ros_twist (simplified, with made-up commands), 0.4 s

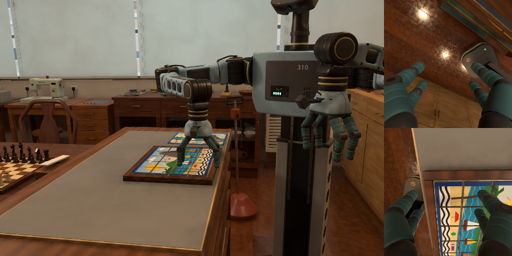R 446 -185 68, 0 0 -100, 39 -92 0, 98, tips 19 -58 132, 19 57 132, -19 57 131, -19 -56 131. L 508 199 180, 0 0 -100, -59 -81 0, 75, tips 19 46 130, 19 -46 131, -19 -46 131, -19 46 131. Base. Camera 1269 332 397, -82 -53 -22, -54 84 -2

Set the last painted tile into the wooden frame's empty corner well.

right_twist: {linear: {x: -0.089, y: -0.014, z: 0.179}, angular: {x: 0.00, y: 0.00, z: 0.00}}
right_gripper: {position: 0.105}
right_thumb: {thumb_x: 0.000, thumb_y: 0.000, thumb_z: 0.000}
right_index: {index_x: 0.000, index_y: 0.000, index_z: 0.000}
right_middle: {middle_x: 0.000, middle_y: 0.000, middle_z: 0.000}
right_ring: {ring_x: 0.000, ring_y: 0.000, ring_z: 0.000}
left_twist: {linear: {x: 0.000, y: 0.000, z: 0.000}, angular: {x: 0.00, y: 0.00, z: 0.00}}
left_gripper: {position: 0.075}
left_thumb: {thumb_x: 0.000, thumb_y: 0.000, thumb_z: 0.000}
left_index: {index_x: 0.000, index_y: 0.000, index_z: 0.000}
left_middle: {middle_x: 0.000, middle_y: 0.000, middle_z: 0.000}
left_ring: {ring_x: 0.000, ring_y: 0.000, ring_z: 0.000}
cmd_vel: {linear: {x: 0.000, y: 0.000}, angular: {z: 0.000}}
